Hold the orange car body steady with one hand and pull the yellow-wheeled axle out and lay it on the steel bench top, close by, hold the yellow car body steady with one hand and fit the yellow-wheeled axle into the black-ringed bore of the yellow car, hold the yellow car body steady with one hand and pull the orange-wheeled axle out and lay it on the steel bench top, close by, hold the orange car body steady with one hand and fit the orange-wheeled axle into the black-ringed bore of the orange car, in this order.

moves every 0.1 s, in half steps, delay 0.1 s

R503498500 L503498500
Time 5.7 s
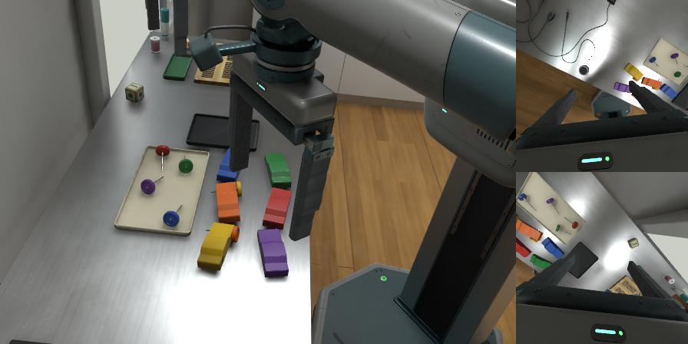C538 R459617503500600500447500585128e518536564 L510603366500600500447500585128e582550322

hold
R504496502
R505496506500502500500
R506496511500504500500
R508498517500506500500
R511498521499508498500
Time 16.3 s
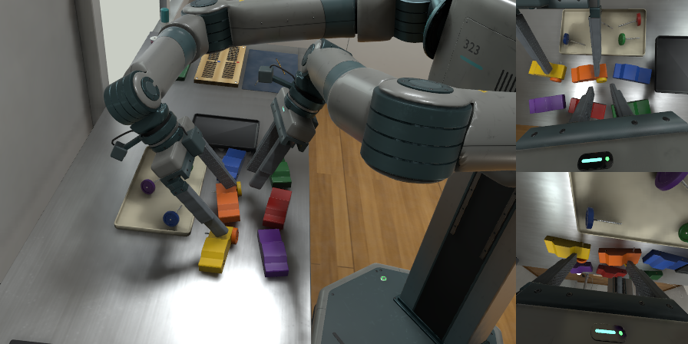C538 R497660422560580496508500600120e482607506 L509657442460592495488500599039e549572365

R502498496
hold
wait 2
R503484513500498500500
R502472526500494500487
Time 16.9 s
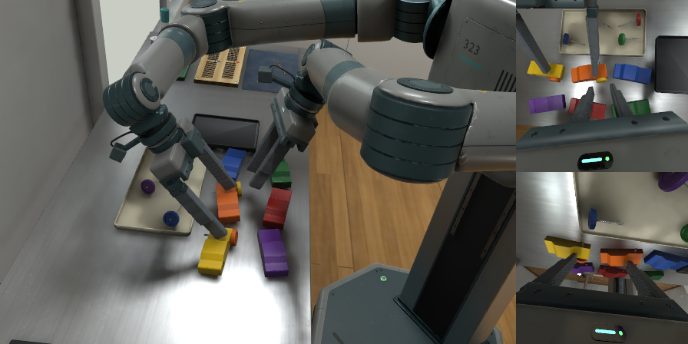C538 R497660421560580496508500600120e482607506 L509657442460592495488500599039e549572365

R500470543500482500500
R500480553500472500500
R498490550500470500500
R498496540500474500500
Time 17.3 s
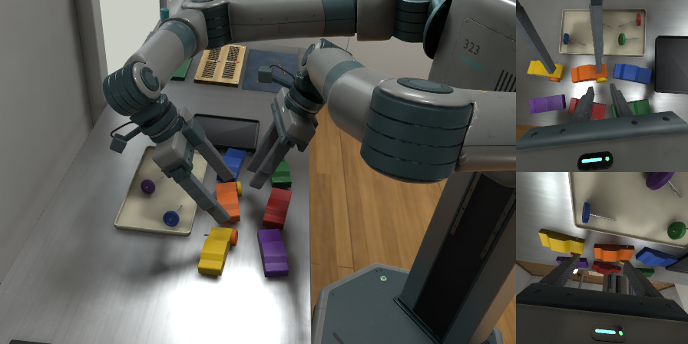C538 R497656428560580501498500600107e482605508 L509657442460592495488500599039e549572365

R499496526
hold
hold
hold
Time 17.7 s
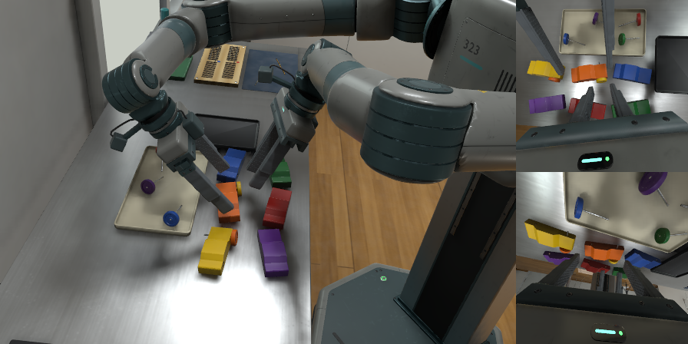C538 R497656432559580507489500599107e482605509 L509657442460592495488500599039e549572365

hold
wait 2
R503514500501498502500
R503528500
R503540500e502514496
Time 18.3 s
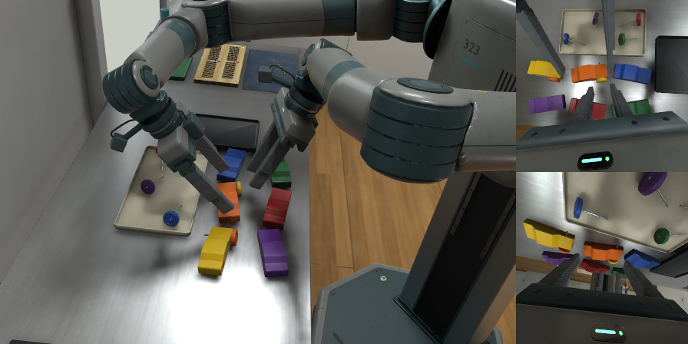C538 R497658432559580508488500599107e482606508 L509657442460592495488500599039e549572365

R501540502
R501534502
R503526500
R503516500
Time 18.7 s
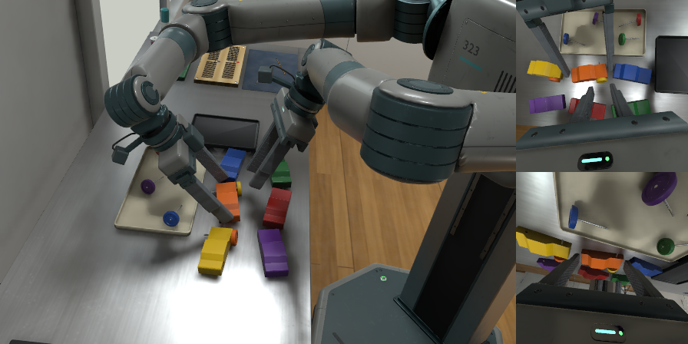C538 R496664433559580508488499599107e482608508 L509657442460592495488500599039e549573365

hold
hold
hold
R502498499500500500480
hold
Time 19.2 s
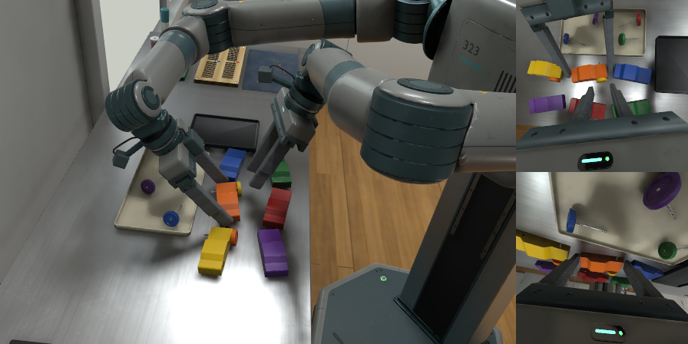C538 R497665433559580508488499599107e482608508 L509657442460592495488500599039e549573365

hold
hold
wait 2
R503482500
R503466500
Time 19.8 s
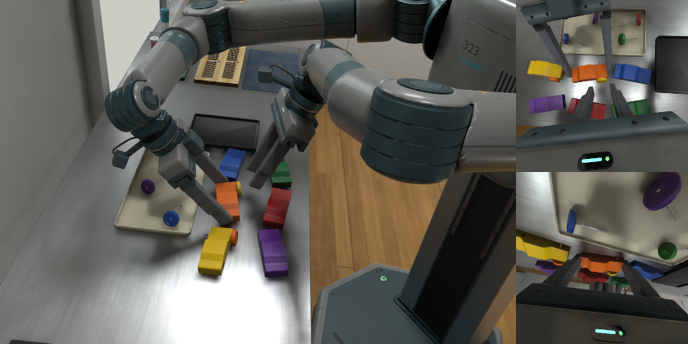C538 R496665432559580508488499599099e482608508 L509657442460592495488500599039e549573365

R502456499
R502458499
R503470500
R503484500
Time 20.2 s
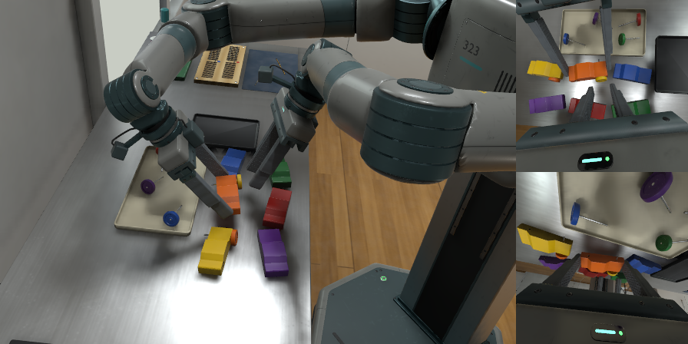C538 R496659432559581508488499599099e482605508 L509657442460592495488500599039e549573365

hold
hold
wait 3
L497502500
L490506500
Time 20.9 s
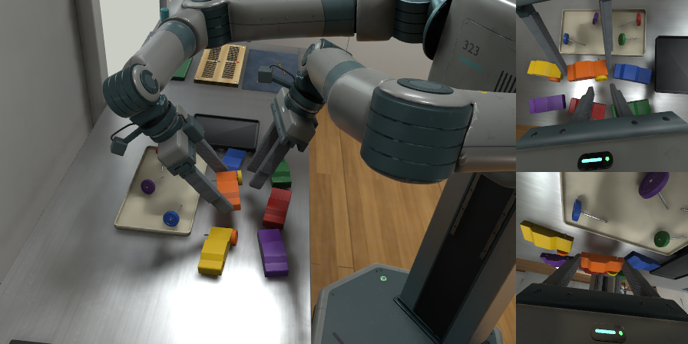C538 R496658433559580508488499599099e482605508 L509657442460592495488500599039e549573365

L484508499
L483508498
L483504498
L486502498
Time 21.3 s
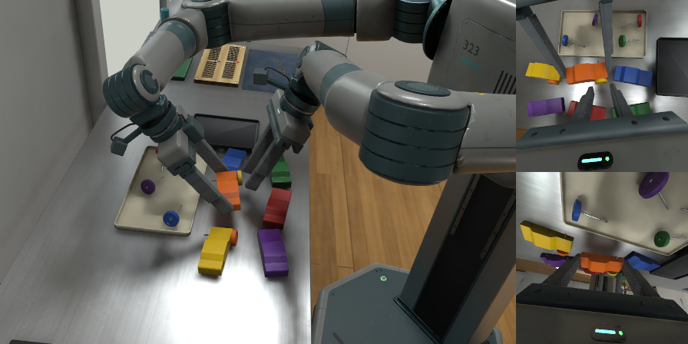C538 R496658433559580508488499599099e482605508 L506658442461592495488500599039e548574365

L492500499
hold
hold
hold
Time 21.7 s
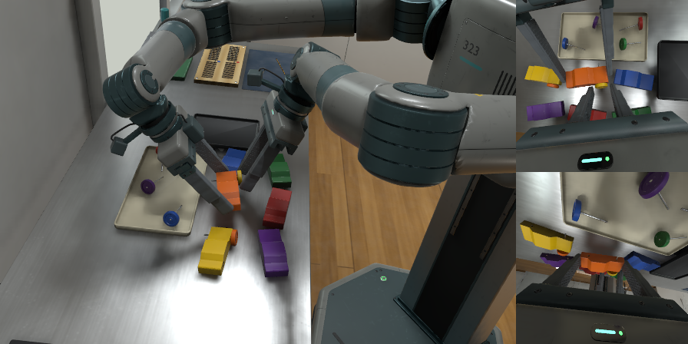C538 R496658433559580508488499599099e482605508 L504659442461592495488500599039e548574365

L502498499501500502478
hold
hold
L502498499500500500500
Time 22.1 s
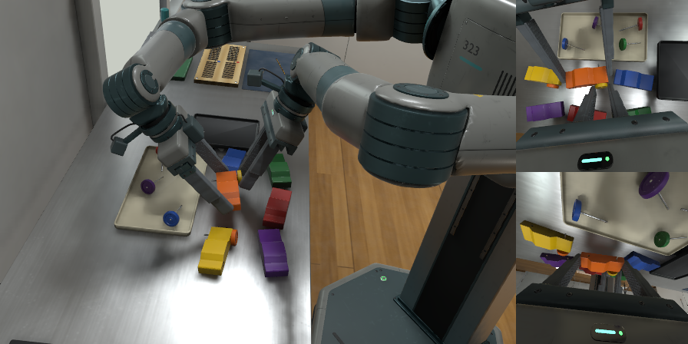C538 R496658432559580508488500599099e482605508 L504659442460592496488500599029e548574365

hold
hold
hold
L513498500
L524496502
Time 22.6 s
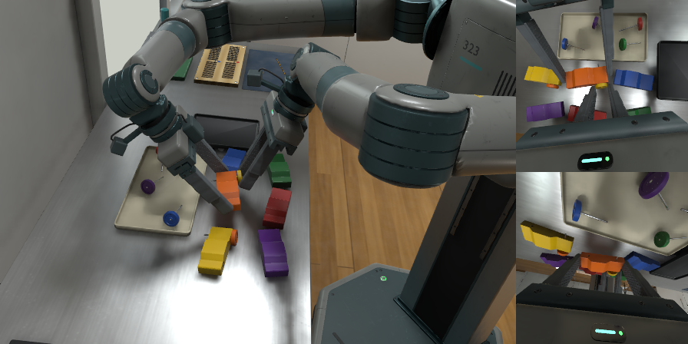C538 R496658432559580508488499599099e482605508 L504659442460592496488500599029e548574365

L538494504
L548492506
L553492507
L555492506
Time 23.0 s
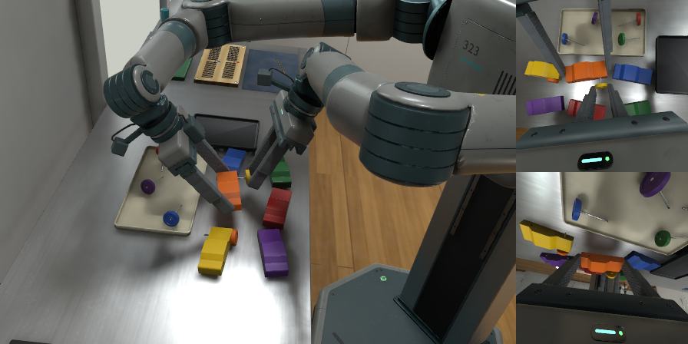C538 R497658433559580508487499599099e482605508 L510658442460591495488500599029e548573365

L552492505
L546492505
L532494503
L521496501
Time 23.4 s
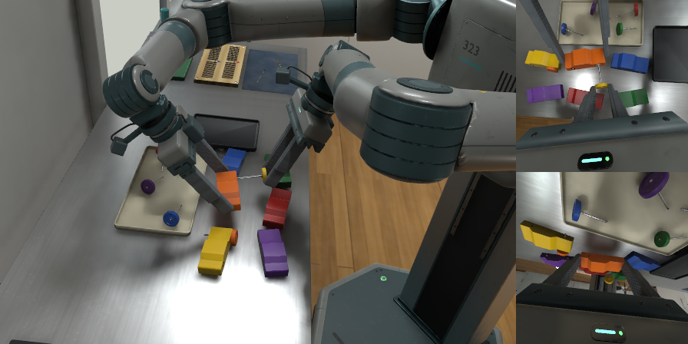C538 R496658433559580508488499599099e482605509 L518657443460592496488500599029e549572365

hold
hold
L503498500
hold
R496502495498500507500 L499498498499508498500
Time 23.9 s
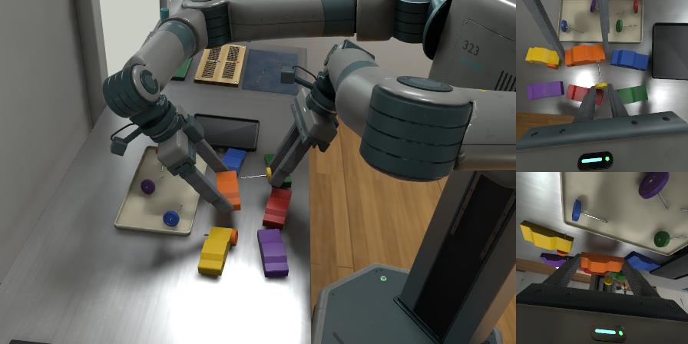C538 R496658433559580508488499599099e482605508 L519657443460592495488500599029e548572365

R485508491496500518500 L495498496499522496500
R481520489495500524500 L492498493500534493500
R487528493 L488498491500540490500
R495532496 L485498491500544490500
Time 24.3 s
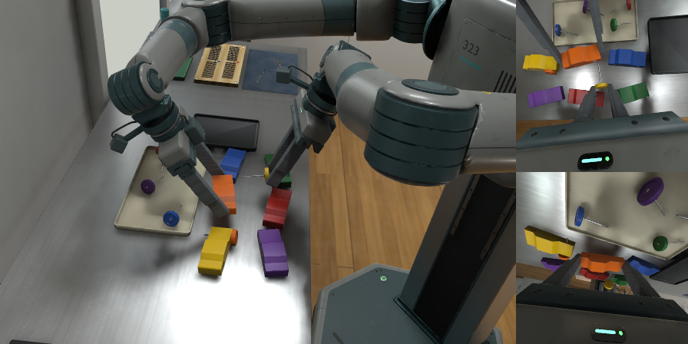C538 R494661431551586506488500599099e482605509 L517657443463593501503501600029e550572361

R500530500 L484498492500544490500
R501522502 L481498492498546491500
R503512500501500502500 L480500490498546491500
L481508492500540493500
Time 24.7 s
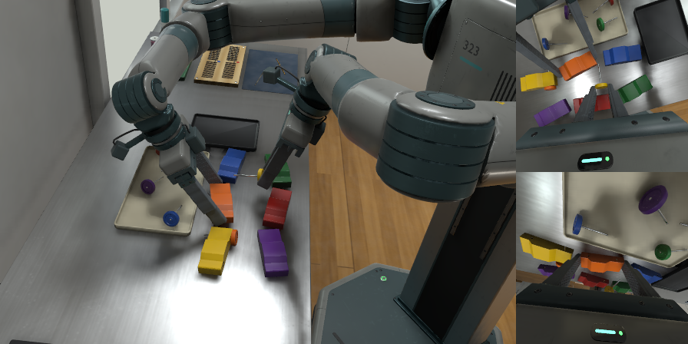C538 R493666431550586506488500599099e482607509 L514657441470595508529501596029e552572356

L487520493500532493500
L491530495499520496500
L498534497499512498500
L499532498
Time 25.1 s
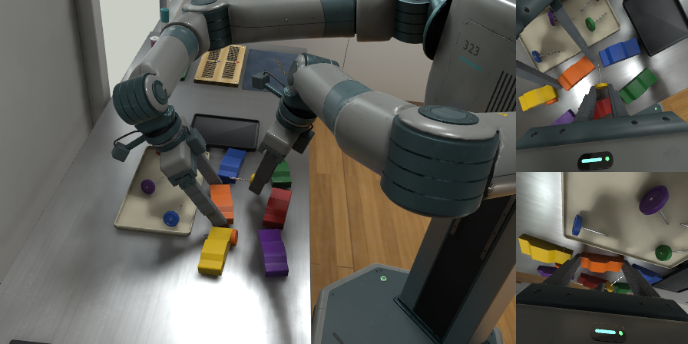C538 R493666431549587507488500599099e482607509 L512662440475596512542500591029e552575354

L502526499
L502516499
hold
L503502500
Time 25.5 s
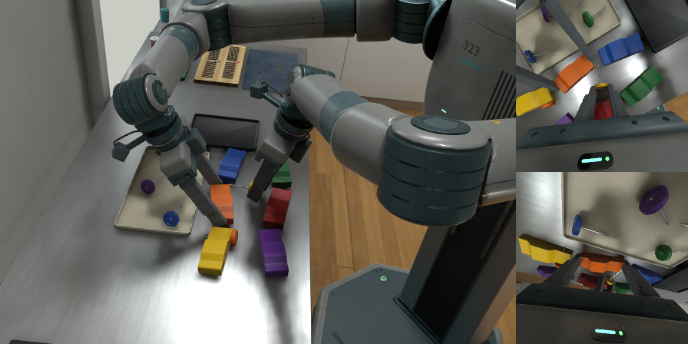C538 R493666431549587507488500599099e482607509 L511665440475596512543500590029e552578354

hold
L504500499500500500511
hold
hold
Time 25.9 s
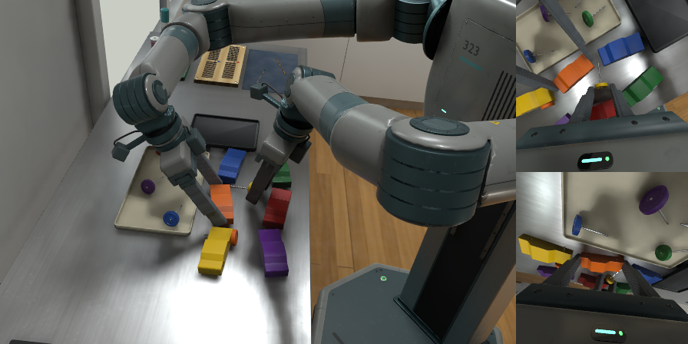C538 R493666431550587506488500599099e482607509 L512666440475596512543500590040e552578354

hold
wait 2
L503486500
R502496499500500500510 L503476500
R502496499500500500507 L503466500
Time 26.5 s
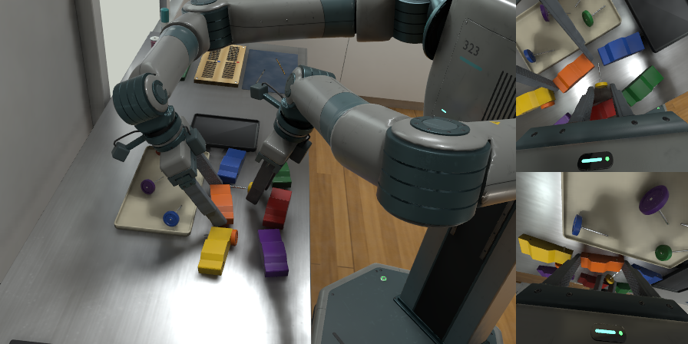C538 R493666431550587507488500599109e482607509 L512664440475596512543500590040e552577354

L502466499
L502474499
hold
hold
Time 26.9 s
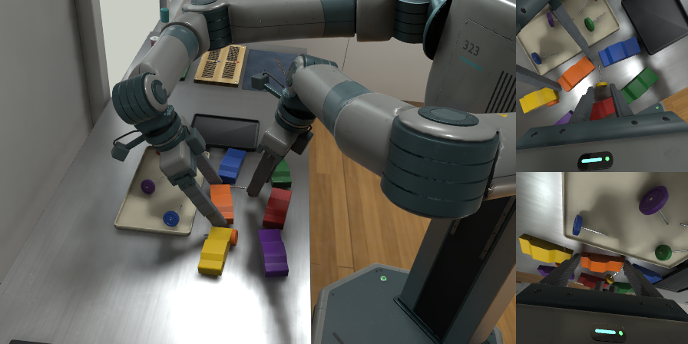C538 R493665431550587506488500599106e482607509 L512660440475596512543500590040e553574354

hold
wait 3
R503482500
R503464500
R503448500
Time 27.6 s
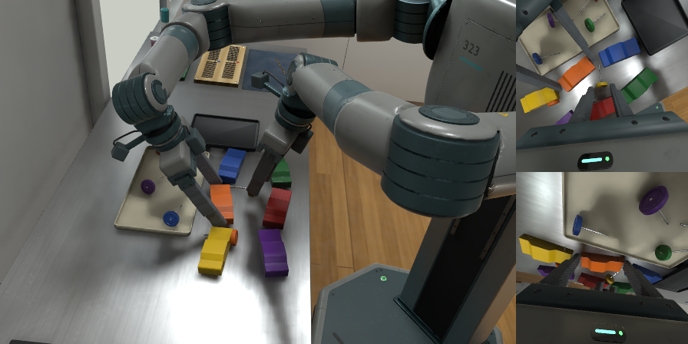C538 R493664431550587506488500599106e482606509 L512660440475596512543500590040e553574354

R504444495500502500500
R503452468500508497500e495478474
R503466435500518493500e494484449
R502482400500526490500e497500427
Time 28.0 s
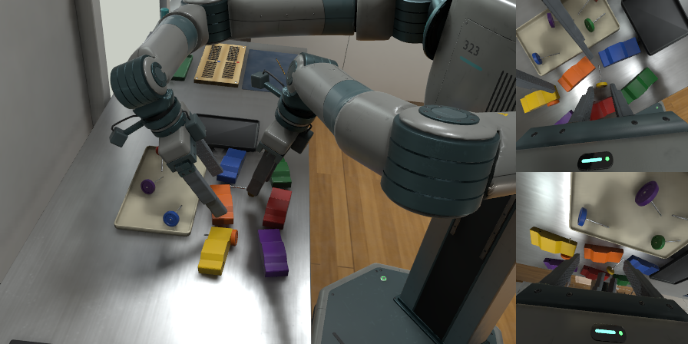C538 R493656429550586505490500600106e481602506 L512660440475596512543500590040e553574354

R501492380499532488500e500510414
R501500380499532488500
R502502395499530488500
R503504419498524491500
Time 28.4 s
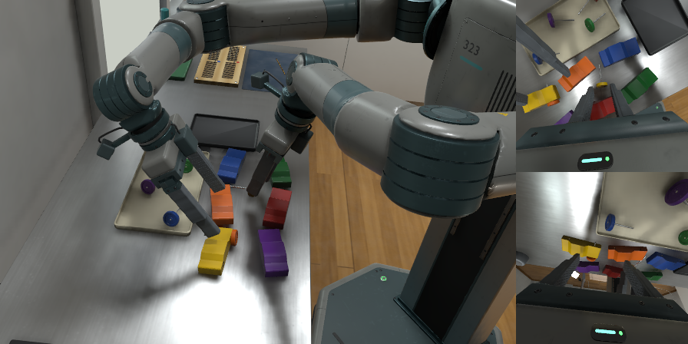C538 R493655411556583496507500600106e481604493 L512660440475596512543500590040e552574354

R502502440498518494500
R503502465
hold
hold
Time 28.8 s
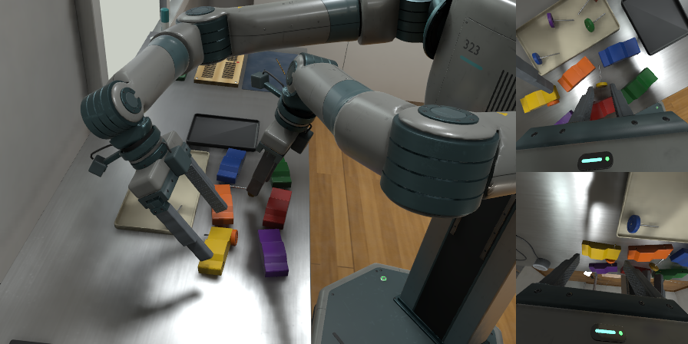C538 R493656401559580490516500599106e482605488 L512660440475596512543500590040e552574354

hold
hold
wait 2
R502512499 L502514499
R502526499 L500528500499498498500
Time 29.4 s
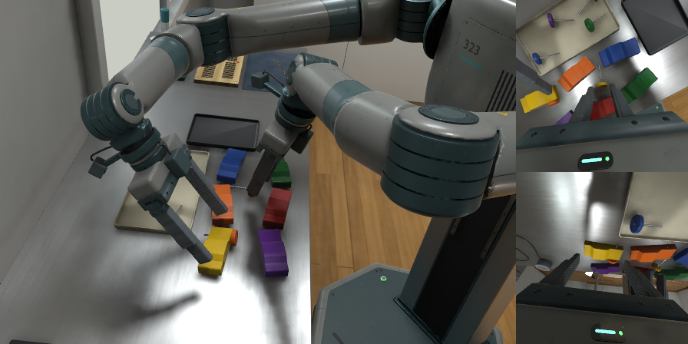C538 R493656401559580490516501599106e482605488 L512660440475596512543500590040e552574354

R502538499 L500534500
R502540499 L502528499
R503534500 L503518500500500500500
R504526499
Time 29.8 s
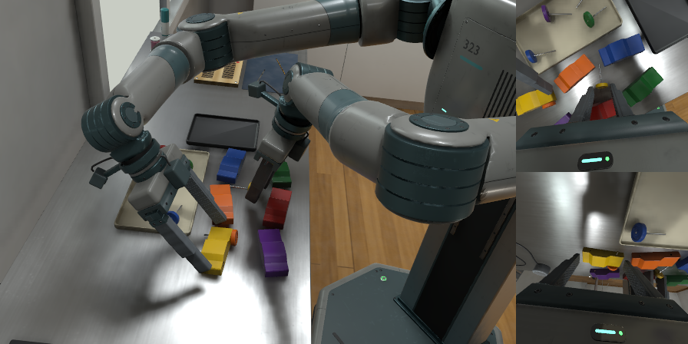C538 R493663401559580490516500599106e483609488 L511665440476596511542500591040e552578355

R503516500 L503502500
hold
hold
hold
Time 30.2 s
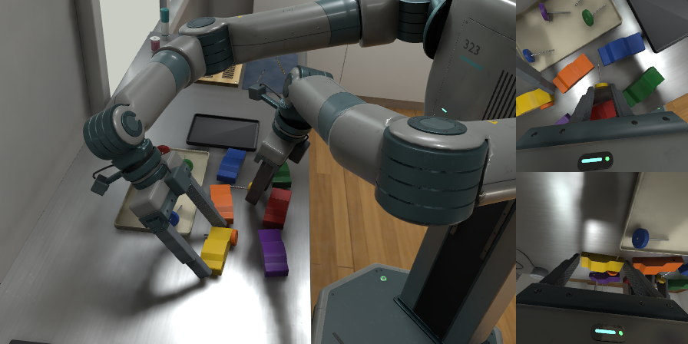C538 R493665401559580490516500599106e483610488 L511666440475596511543500591040e552578355

R502498499500502500481 L502498499500500500478
hold
hold
hold
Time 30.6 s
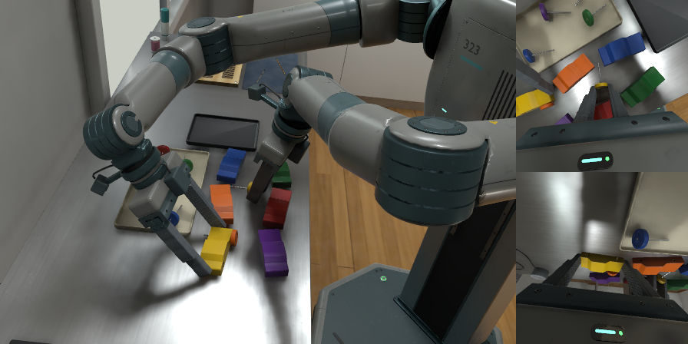C538 R493665401559580489517500598099e483610488 L511666440476596511543500591029e552578355

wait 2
R503480500 L503482500
R503464500 L503466500
R503454500 L504452499
R503458500 L505448496
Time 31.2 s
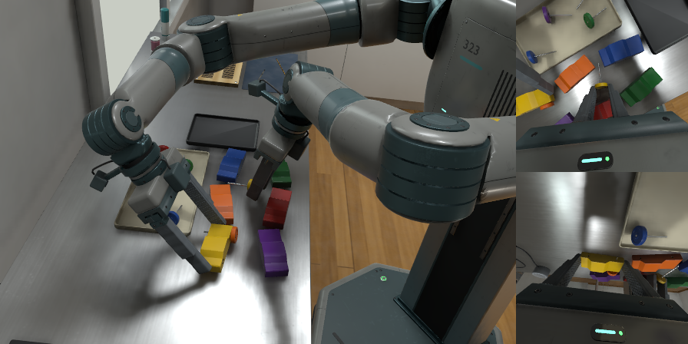C538 R493661401558580489517501598099e482608488 L511662440476596511543500591029e552575354

R503472500502498499500 L510454480501498502500e514466479
L517464457502494503500
R503492498 L529478422502488506500
L538490392503484508500
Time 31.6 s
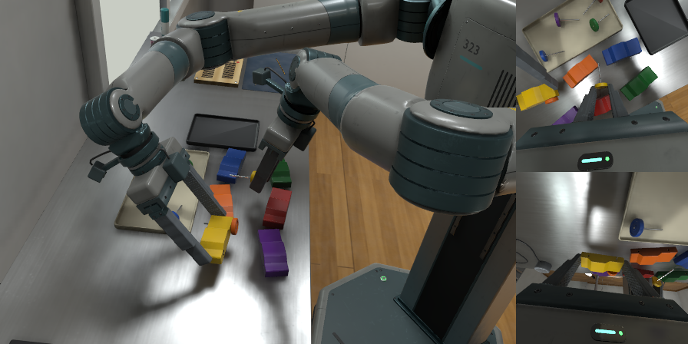C538 R493658401559580490517500599099e482607487 L513656435473596511540500592029e555570348

L544498373503482508500
L546502366502480509500
L543504366502480509500
L536504369502480509500
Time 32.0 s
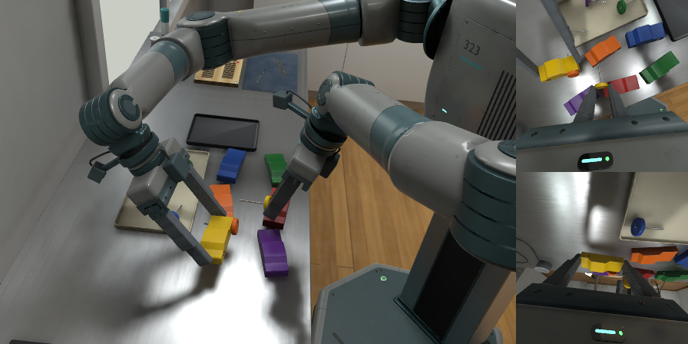C538 R493658401559580490517500599099e482606487 L520656414467594510530500595029e568570329

L514502381502482509500
L491502393502484509500
L476502413500486507500e554510449
R501498502 L472502431502488506500e542504463
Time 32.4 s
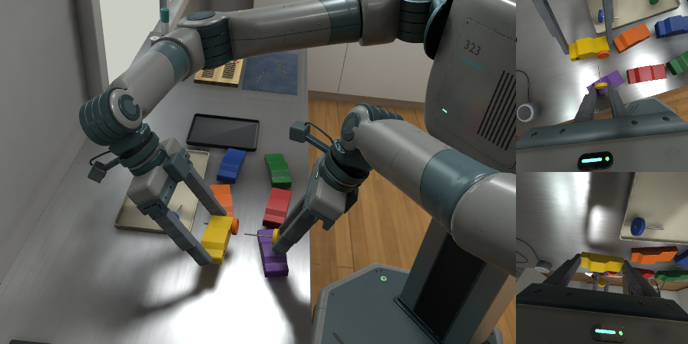C538 R493658400559580490517500599099e482607487 L520657395462592508521500598029e580573316

Re499494498 L473502452501492504500e524504479
L478502469500494503500
L483502485
L488500494
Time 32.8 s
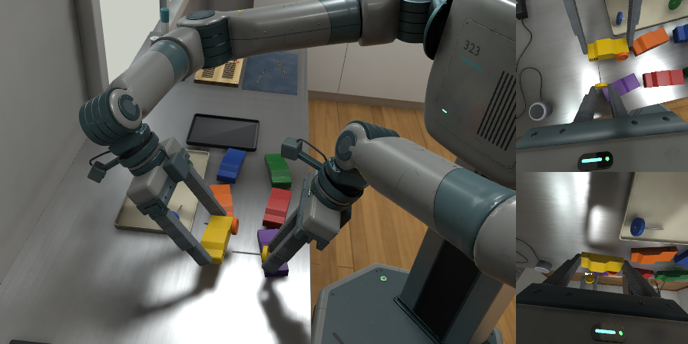C538 R493658401559580490517500599099e482606487 L516657389460592507517500599029e583573313

L493500500
L496498501
L497498502
L498498501501500502500
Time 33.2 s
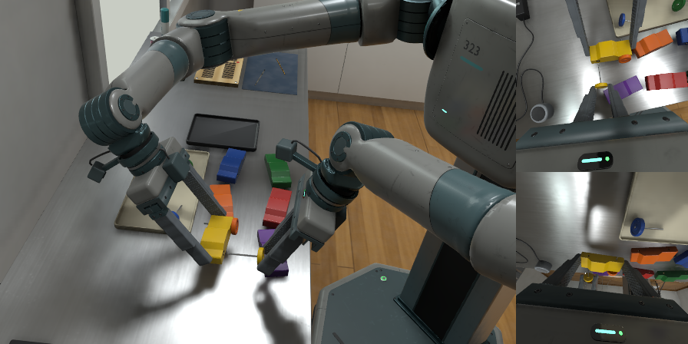C538 R493658401559580490517500599099e482606487 L514657389460592507517500599029e583573314

R503498500
hold
hold
hold
hold
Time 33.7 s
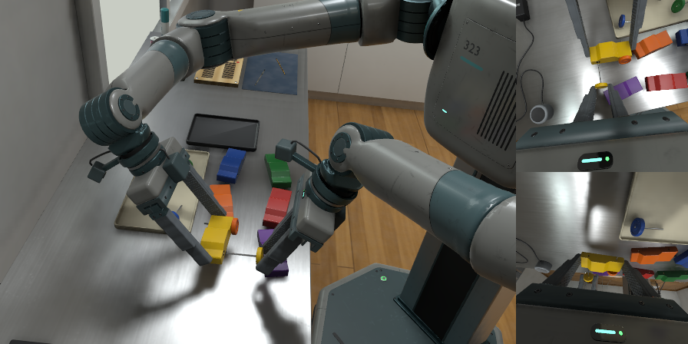C538 R493658401559580490517500599099e482606488 L514657389460591507517500599029e583573314

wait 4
L501498502
hold
hold
L501500502
L498500501
L497500502
L496500501
L497498502
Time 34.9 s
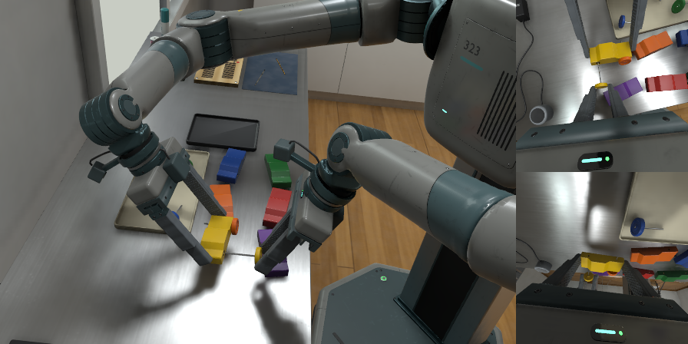C538 R493658401559580490517500599099e482606487 L513658389460591507517500599029e582574314

L496498501
L494498502
L494498502
L497500502
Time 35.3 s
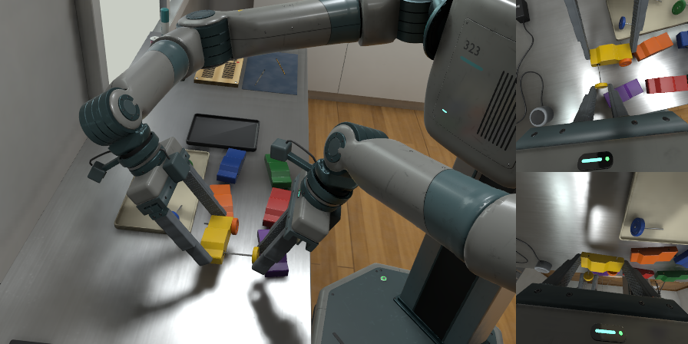C538 R493658401559580490516500599099e482606487 L512658389460591507517500599029e582574315

hold
hold
hold
L490500503
L476500505
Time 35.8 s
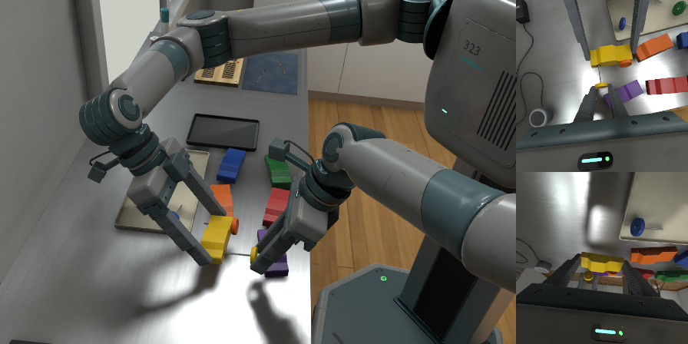C538 R493658401559580490516500599099e482606487 L511658390460591507517500599029e581574315

L465502507
L460502508
L460504508
L460502508
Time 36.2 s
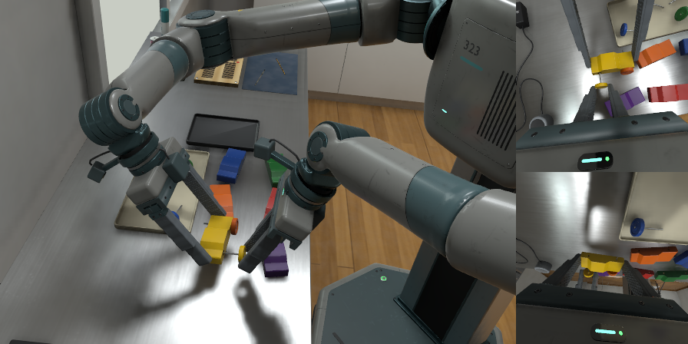C538 R492658401559580490517500599099e482606488 L505659391460592507517500599029e578575318

L465502507
L474502505
L485500504
L494500502
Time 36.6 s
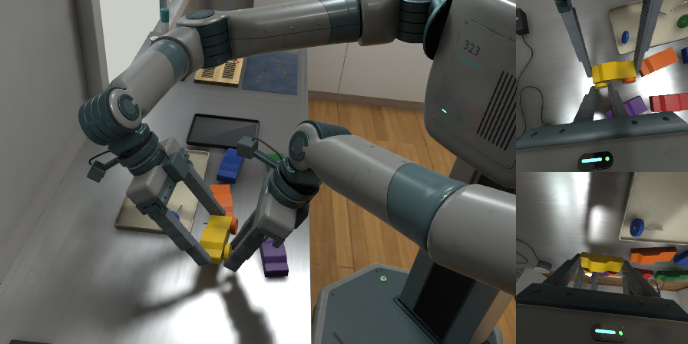C538 R493658401559580490517500599099e482606488 L500659391460591507517500599029e575575320

L498498501
hold
hold
L503498500
L506498501
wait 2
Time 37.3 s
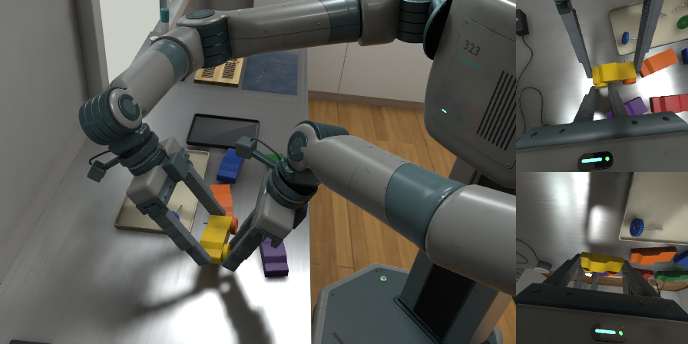C538 R493658401559580491517500599099e482606488 L501659391460591507516500599029e575575320

hold
hold
L503498500500500500511
hold
hold
